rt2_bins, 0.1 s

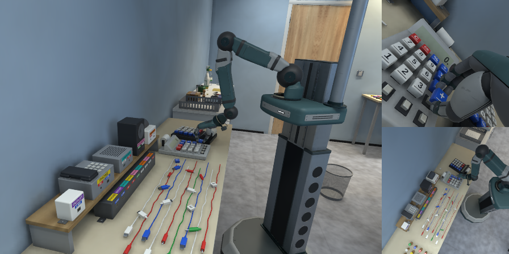R 395 -237 863, 12 -19 -97, 84 -50 20, 19, tips 15 29 124, 23 63 126, 7 63 126. Base. Camera 846 963 1373, -29 -90 -32, -96 29 5

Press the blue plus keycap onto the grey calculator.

0 128 129 125 128 128 128 244 128 128 128 128 128 128 128 128 128 128 128 128
